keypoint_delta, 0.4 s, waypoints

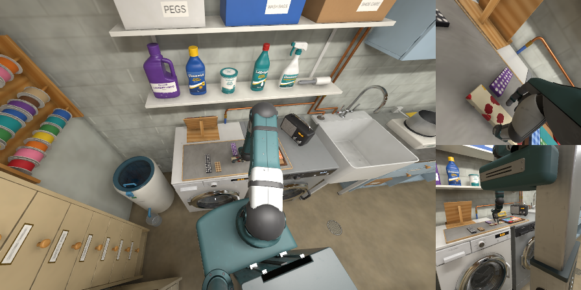R 179 918 587, 15 99 2, -9 0 100, 29, tips 15 17 124, 15 77 125, 6 43 74. Base. Camera 958, 0 79 61, 100 0 0

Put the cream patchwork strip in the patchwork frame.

R500514500500500505501500496t500500500i500500500m500500500 B500500500
